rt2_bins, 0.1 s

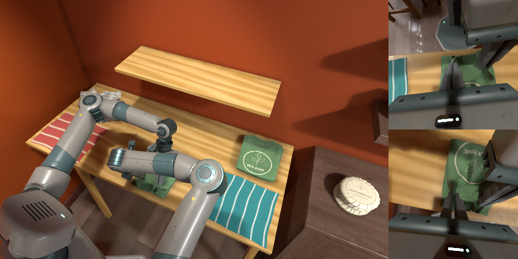R 433 190 41, 31 13 -94, 38 -93 0, 8. L 467 105 46, -40 -17 -90, -38 92 0, 4. Base. Camera 163 -362 983, 51 45 -74, 67 -74 2

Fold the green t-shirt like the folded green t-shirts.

0 128 128 126 128 128 128 239 127 129 126 128 128 128 255 128 128 128
